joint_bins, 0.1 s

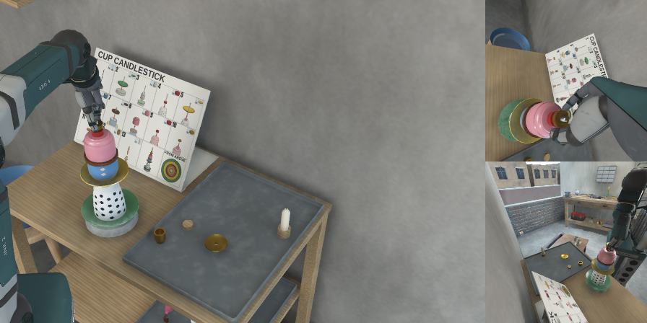R joints -73 5 92 58 -19, 196 470 321, 13 -24 -96, 2 97 -24, 22, tips 15 21 124, 15 73 126, 7 43 74. Torso joints 501. Base. Camera 422 -650 1121, 8 76 -64, 100 -9 3

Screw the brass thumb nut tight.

125 122 138 116 93 40 128 128 128 128 128 128 128 128 128 128 128 128 128
